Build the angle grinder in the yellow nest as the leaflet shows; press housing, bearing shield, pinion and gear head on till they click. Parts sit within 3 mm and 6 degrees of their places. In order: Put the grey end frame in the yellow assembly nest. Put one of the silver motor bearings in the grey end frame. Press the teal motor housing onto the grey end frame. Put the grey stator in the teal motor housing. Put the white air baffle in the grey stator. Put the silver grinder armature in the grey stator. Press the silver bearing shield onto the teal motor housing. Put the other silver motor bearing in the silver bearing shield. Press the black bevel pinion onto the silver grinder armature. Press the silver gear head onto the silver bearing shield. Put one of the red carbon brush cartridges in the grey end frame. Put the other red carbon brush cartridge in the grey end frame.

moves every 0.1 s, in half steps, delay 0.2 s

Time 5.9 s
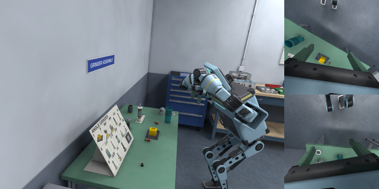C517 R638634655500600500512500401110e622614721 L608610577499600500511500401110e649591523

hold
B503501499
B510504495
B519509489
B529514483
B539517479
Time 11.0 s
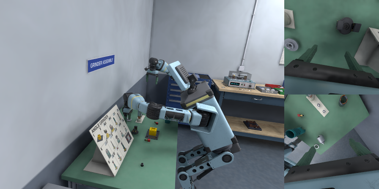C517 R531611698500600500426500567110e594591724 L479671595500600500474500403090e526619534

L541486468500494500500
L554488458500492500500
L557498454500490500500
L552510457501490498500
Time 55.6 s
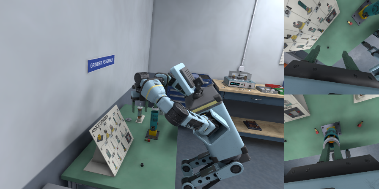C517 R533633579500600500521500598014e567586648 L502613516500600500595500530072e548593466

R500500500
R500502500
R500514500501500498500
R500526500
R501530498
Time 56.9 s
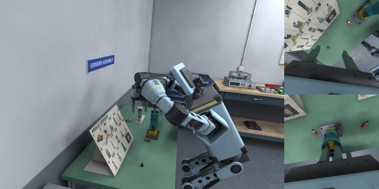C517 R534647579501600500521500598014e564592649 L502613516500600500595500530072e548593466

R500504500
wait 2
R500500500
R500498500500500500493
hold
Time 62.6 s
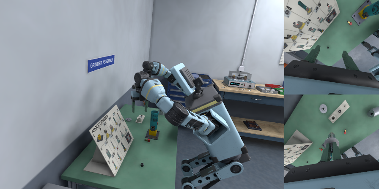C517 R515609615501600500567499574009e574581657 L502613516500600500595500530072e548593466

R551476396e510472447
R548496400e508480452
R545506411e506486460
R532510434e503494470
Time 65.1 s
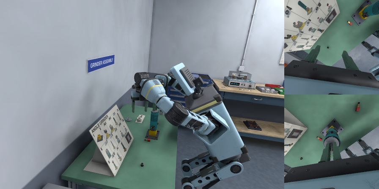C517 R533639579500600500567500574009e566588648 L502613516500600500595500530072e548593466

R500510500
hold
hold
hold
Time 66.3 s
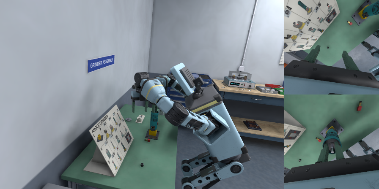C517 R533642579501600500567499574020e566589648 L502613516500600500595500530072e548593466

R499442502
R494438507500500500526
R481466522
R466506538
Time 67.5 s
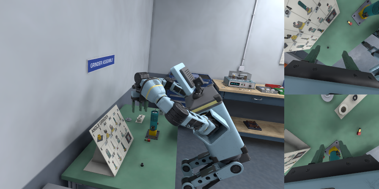C517 R509650606501600500567499575046e564598659 L502613516500600500595500530072e548593466

R426572582
R428572581
R434568576
R438560567499500502500
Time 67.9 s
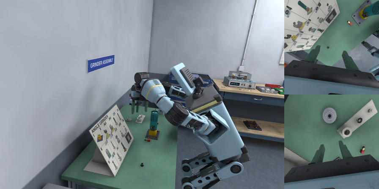C517 R491668626501600500567499575046e560612659 L502613516500600500595500530072e548593466

R452546548
R468530532
R483514516
hold
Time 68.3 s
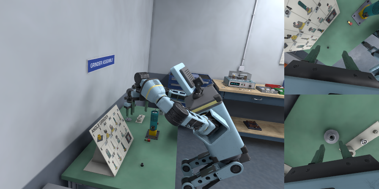C517 R481679638500600500567500575046e557621651 L502613516500600500595500530072e548593466

R498500499
hold
hold
R500510500
R502522501
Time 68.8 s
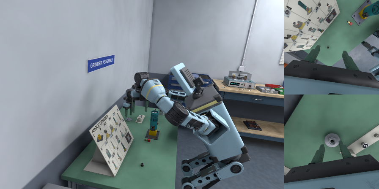C517 R480679639500600500567500575046e556622649 L502613516500600500595500530072e548593466

R501530502
R499530502
R500526500
R500520500
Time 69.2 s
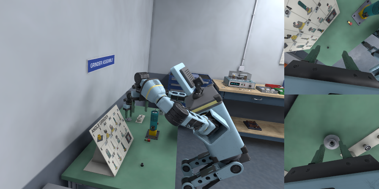C517 R480684639500600500567500575046e556625650 L502613516500600500595500530072e548593466

R500512500
hold
hold
R500498500500500500477
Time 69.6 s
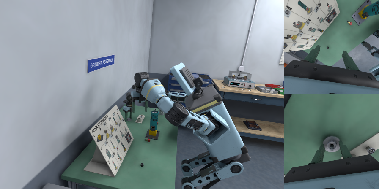C517 R480687639500600500567500575046e556626650 L502613516500600500595500530072e548593466

hold
R500500500
hold
hold
hold
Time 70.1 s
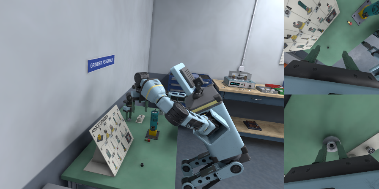C517 R480687639500600500567500575031e556626650 L502613516500600500595500530072e548593466

R500482500500500500490
R503460497
R515436484
R531424465
R544416448e519434535 Le500500500
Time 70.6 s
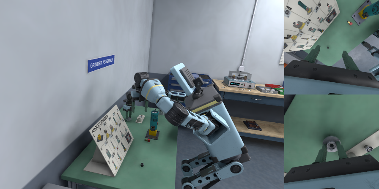C517 R480683638500600500567500575031e556624651 L502613516500600500595500530072e548593466

R557416435
R560418430
R560418430
R560418432
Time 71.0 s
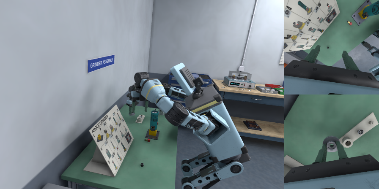C517 R491664627499600500567500575031e562608660 L502613516500600500595500530072e548593466

R562418431
R562418431
R561418428
R561420428
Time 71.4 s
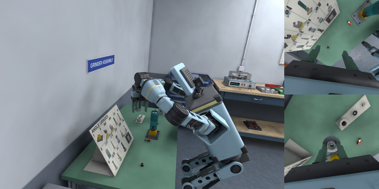C517 R502649614499600500567500574031e564600660 L502613516500600500595500530072e548593466

R563424427
R566432424
R568446424
R563472429e512468468
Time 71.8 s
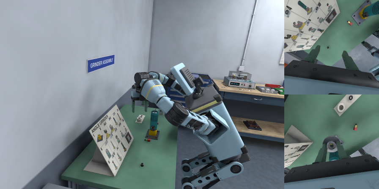C517 R515632599499600500567500574031e567590655 L502613516500600500595500530072e548593466

R554496437
R541508452
R529510467
R515506486
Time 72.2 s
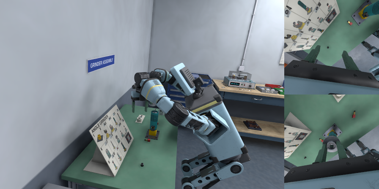C517 R529625584500600500567500574031e569583648 L502613516500600500595500530072e548593466

R504502495
hold
hold
R500510500
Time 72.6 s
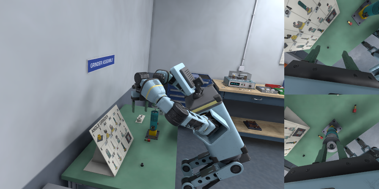C517 R533626579500600500567500574031e569582646 L502613516500600500595500530072e548593466

R502522499
R502532501
R500536500502500499500
R498532501
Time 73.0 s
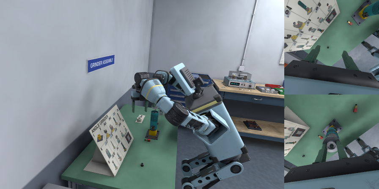C517 R533629579500600500567500574031e569583647 L502613516500600500595500530072e548593466

R500526500500500500500
R500522500
R500520500
hold
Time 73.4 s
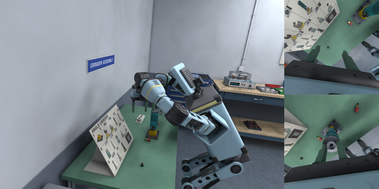C517 R533636579500600501567499574031e567586647 L502613516500600500595500530072e548593466

hold
hold
R500504500
R500500500500500500514
R498500499500500500513
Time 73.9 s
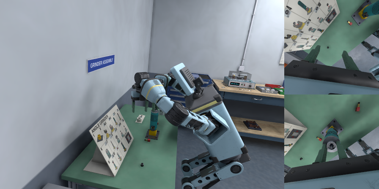C517 R533637579500600500567500574031e567587648 L502613516500600500595500530072e548593466

hold
hold
R501496502
R502480501
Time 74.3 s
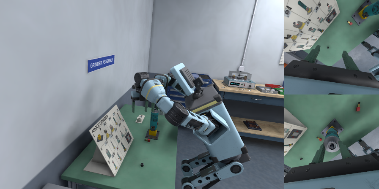C517 R533637579500600500567500574044e567587648 L502613516500600500595500530072e548593466

R499460502
R495446515
R490442535500500500490
R481460559
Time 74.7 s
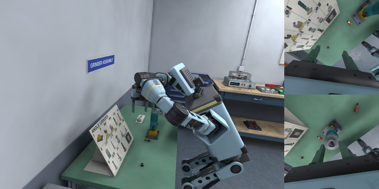C517 R533632579500600500567500574044e568585647 L502613516500600500595500530072e548593466

R475488578
R468524593
R467552599
R467572599e510538572
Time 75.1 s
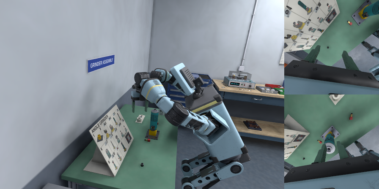C517 R528626593500600500567500574034e571584654 L502613516500600500595500530072e548593466

R468578595
R471582592
R471584592
R470584589
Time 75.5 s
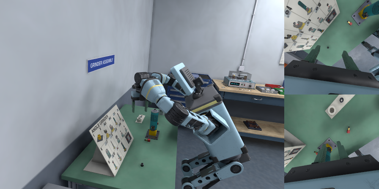C517 R521641614500600500567500574034e572592669 L502613516500600500595500530072e548593466

R470584589
R471584590
R472582588
R471578583
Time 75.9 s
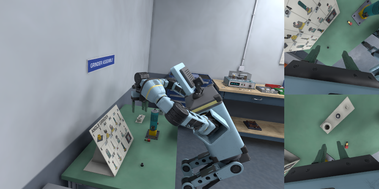C517 R514662636500600500567500575034e575606683 L502613516500600500595500530072e548593466

R474570576e507534519
R481554557e505522512
R489534536
R495514517
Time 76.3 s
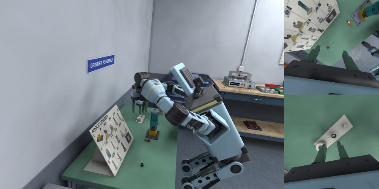C517 R509677651501600500567500575034e577614687 L502613516500600500595500530072e548593466

hold
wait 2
R500500500
R500502500
R502512499
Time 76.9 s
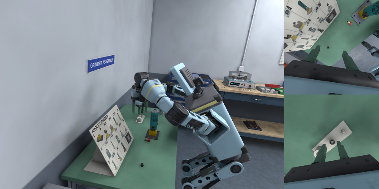C517 R508678654500600500567500575034e577615687 L502613516500600500595500530072e548593466

R502520499
R504526499
R504528499
R502526499
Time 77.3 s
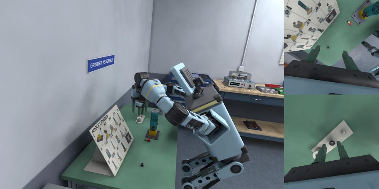C517 R509681653500600500567500575034e577616688 L502613516500600500595500530072e548593466

R500518500
R500510500
hold
hold
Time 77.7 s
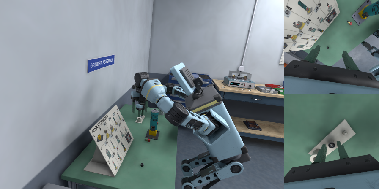C517 R509686653500600500567500575034e577618688 L502613516500600500595500530072e548593466

R500500500500500500479
hold
hold
hold
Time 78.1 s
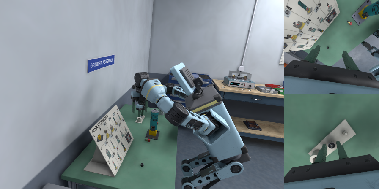C517 R509686653500600500567500575021e577618688 L502613516500600500595500530072e548593466

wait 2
R501478498
R502454494
R508432471
R518420445
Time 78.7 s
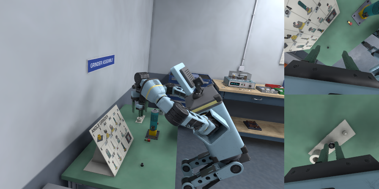C517 R509683653500600500567500575021e577616688 L502613516500600500595500530072e548593466

R525414422
R529416410e490448470
R530418405
R531416403
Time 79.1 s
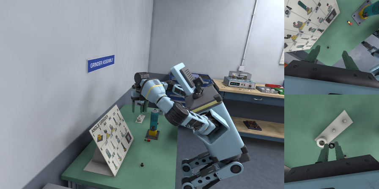C517 R513669643500600500567500574021e577610686 L502613516500600500595500530072e548593466

R531416403
R533416403
R533418403
R531420401
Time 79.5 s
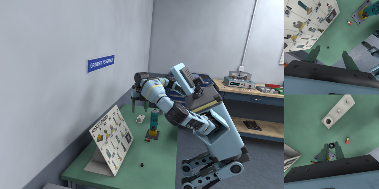C517 R519650622500600500567500574021e574599677 L502613516500600500595500530072e548593466

R532426399e490452428
R532436397e494452423
R532460399
R529484408
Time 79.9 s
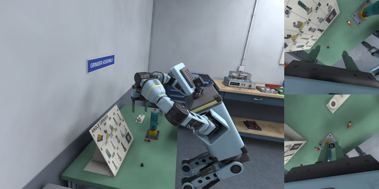C517 R527632598500600500567500574021e571586658 L502613516500600500595500530072e548593466

R522500432
R514506454
R507506477
R502502492
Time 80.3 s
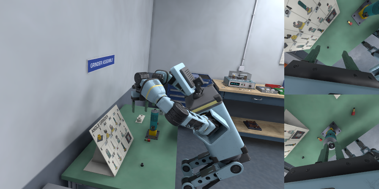C517 R532628582500600501567499574021e569583649 L502613516500600500595500530072e548593466

hold
hold
R499510502
R501520502
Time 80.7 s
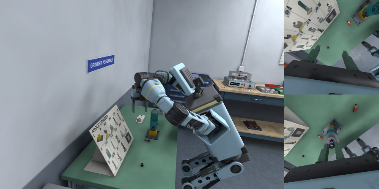C517 R533629579500600500567500574021e569583646 L502613516500600500595500530072e548593466

R500522500
R500520500
R500520500
R499518502
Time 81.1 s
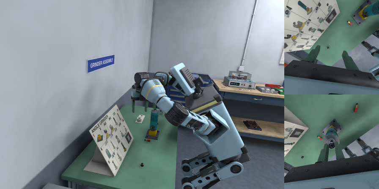C517 R533632579500600500567500574021e568585647 L502613516500600500595500530072e548593466

R500512500
R500504500
hold
hold
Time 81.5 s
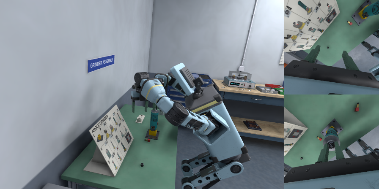C517 R533635579500600500567500574021e567586648 L502613516500600500595500530072e548593466

hold
R500500500500500500515
R500500500500500500507
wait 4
R500498500 L501504498500500500462
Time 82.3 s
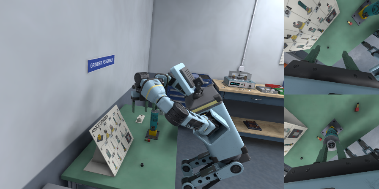C517 R533635579500600500567500574028e567586648 L502613516500600500595500530072e548593466

R500482500 L503518490
R499464502500498500500 L506538481
R500454515500490500500 L508566465
R500454535500480500500 L512590453
R502460565500464500500 L516604446
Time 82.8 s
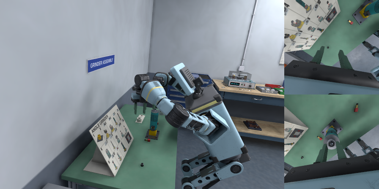C517 R533630580500600500566500575028e569584648 L503619513500600500595500530034e550598460

R501470588500450500500 L516608444e537554438
R500474604500440500500 L516610444e542550442
R502472613500436500500 L516612444
R501470615500432500500 L517612442500498500500
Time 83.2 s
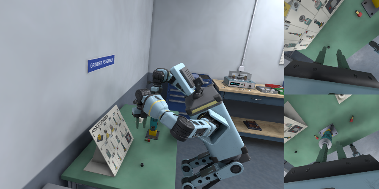C517 R533623592500600500546500589028e571584657 L505639503500600500595500530034e555608450

R501472617502432501500 L517612442
R501472617502432501500e535518565 L514604446
R503472616502432499500e539516559 L512594451
R503474616501432498500e539514553 L511570464
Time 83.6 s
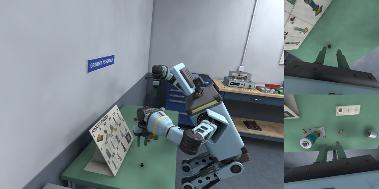C517 R533617617499600499498501600028e577589674 L509663491500600500595500531034e565619440

R501478617500432500500e548502550 L507544475
R500482619500432500500e554490543 L503520488
R501488615502434501500e554488537
R502498601502440501500e543498531 L500500500
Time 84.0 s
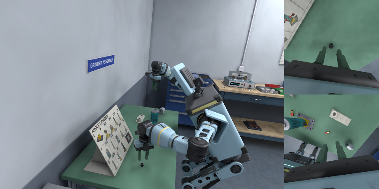C517 R534611645500600499445501583028e589591688 L511679482500600500595500531034e571624435

R501506582502450501500e532506526
R499508558500466500500e522508519
R499506537500478500500e514504510
R499504516
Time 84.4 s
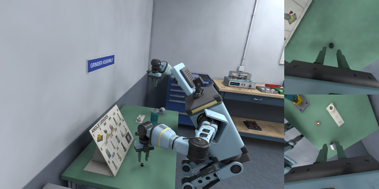C517 R534611665500600500416500555028e596591694 L511679482500600500595500531034e571624435

R499502504502496501500
R500500500
hold
L500502500
